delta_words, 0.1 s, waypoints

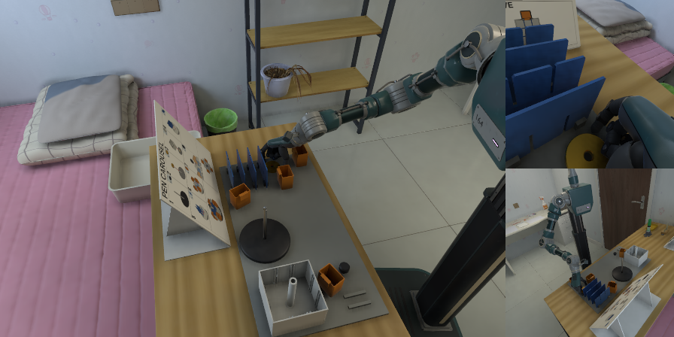R 52 866 875, -20 94 -28, -72 5 69, 42, tips 15 8 118, 15 85 119, 6 44 74, -10 40 66, -22 39 60. Base. Camera 884, -1 71 71, 100 2 0

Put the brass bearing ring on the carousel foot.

R down 6 ccw 1 close 5t501505492i500496492m500500501r500500500l501500501 B500501500
